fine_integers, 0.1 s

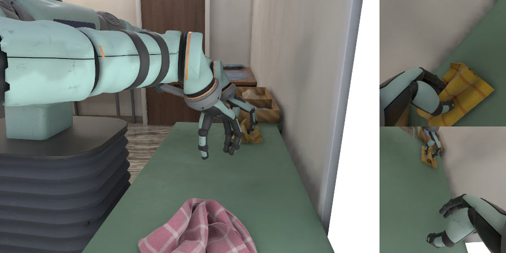R 460 -146 89, -4 -4 -100, 70 71 -6, 46, tips 13 10 104, 18 69 105, 3 69 105. L 521 223 17, 0 0 -100, -100 1 0, 20, tips 13 -23 104, 18 -56 105, 3 -55 105. Base. Camera 489 -668 297, -15 95 -29, 99 15 -1
45951,-14630,8891,-11772,-28845,810,4589,1301,1038,10418,1786,6880,10517,314,6892,10483,52056,22269,1718,-22128,22260,-50,1958,1268,-2332,10406,1765,-5578,10524,304,-5523,10517,0,0,0

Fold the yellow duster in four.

45945,-14625,8893,-11771,-28843,809,4572,1265,1101,10418,1789,6842,10521,311,6899,10478,52040,22351,1505,-22132,22262,-45,2069,1266,-2305,10415,1762,-5562,10553,306,-5564,10533,0,-10,0
